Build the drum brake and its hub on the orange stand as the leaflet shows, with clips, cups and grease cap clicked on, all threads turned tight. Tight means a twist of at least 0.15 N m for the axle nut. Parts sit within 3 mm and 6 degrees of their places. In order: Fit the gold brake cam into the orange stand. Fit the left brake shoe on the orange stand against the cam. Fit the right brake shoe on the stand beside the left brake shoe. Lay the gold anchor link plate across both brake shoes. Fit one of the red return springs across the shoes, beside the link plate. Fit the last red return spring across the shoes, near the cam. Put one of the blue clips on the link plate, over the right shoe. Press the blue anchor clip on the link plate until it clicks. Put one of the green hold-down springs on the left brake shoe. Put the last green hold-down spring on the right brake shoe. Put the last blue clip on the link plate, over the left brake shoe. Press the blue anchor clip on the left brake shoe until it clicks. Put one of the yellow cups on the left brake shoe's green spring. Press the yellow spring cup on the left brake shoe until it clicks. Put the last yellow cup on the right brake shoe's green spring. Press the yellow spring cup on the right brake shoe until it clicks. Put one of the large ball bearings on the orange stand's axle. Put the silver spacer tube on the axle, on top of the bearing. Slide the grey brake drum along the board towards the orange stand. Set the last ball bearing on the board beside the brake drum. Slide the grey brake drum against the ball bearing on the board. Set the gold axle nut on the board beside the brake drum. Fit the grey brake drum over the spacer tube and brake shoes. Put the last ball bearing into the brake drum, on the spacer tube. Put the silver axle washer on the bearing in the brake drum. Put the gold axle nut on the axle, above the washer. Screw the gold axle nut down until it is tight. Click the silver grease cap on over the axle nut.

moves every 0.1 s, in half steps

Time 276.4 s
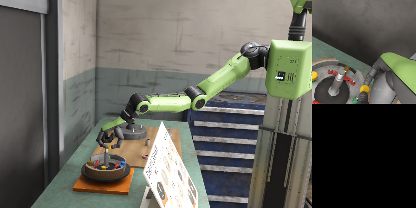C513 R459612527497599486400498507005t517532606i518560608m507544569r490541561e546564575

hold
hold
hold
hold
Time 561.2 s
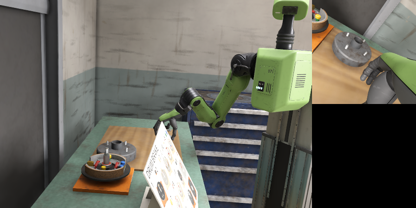C513 R517611576500600500404500528051t515514624i524580625m506580625r490540566e581597620

R501500502 B500500449
R503500503 B500500442
B500500444
B500500455
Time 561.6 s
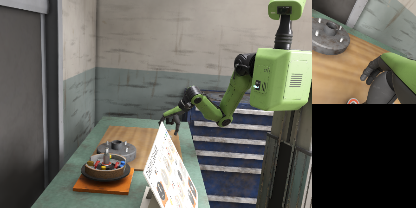C513 R523611596500600500410500543051t515514624i524580625m506580625r490540566e593597629

B500500473
hold
R497500497
hold
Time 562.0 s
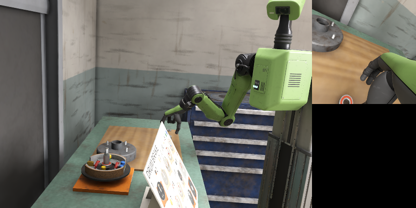C513 R524611599500600500411500546051t515514624i524580625m506580625r490540566e597597631

hold
hold
R499526503500496500500
R500552504500492500500
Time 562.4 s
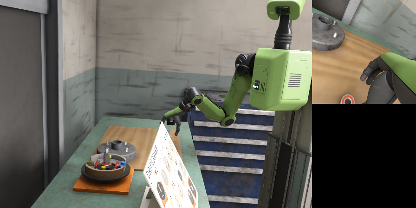C513 R524615599500600500410500544051t515514624i524580625m506580625r490540566e598597631

R503554507500490500500
R503542507500492500500
R501524504
hold
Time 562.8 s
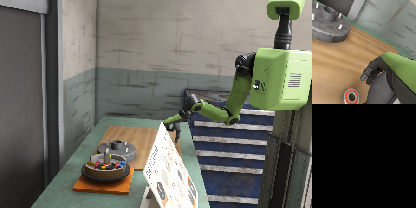C513 R524622600500600500408500540051t515514624i524580625m506580625r490540566e604596633

hold
hold
R500526496498490501500
R499550492498482501500
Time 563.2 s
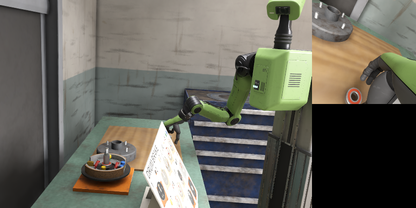C513 R524626600500600500406500535051t515514624i524580625m506580625r490540566e605596633

R500550496500484500500
R499534498500490500500
R499518498
R500504500500498500500
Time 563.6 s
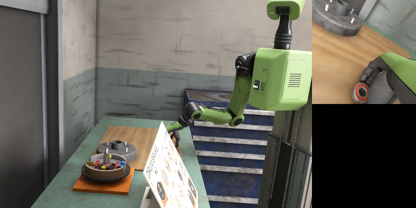C513 R524632599500600500404500529051t515514624i524580625m506580625r490540566e609596633

hold
Rt500504500i500496500m500496500
Rt500505500i500490500m500490500
Rt500505500i500495500m500495500
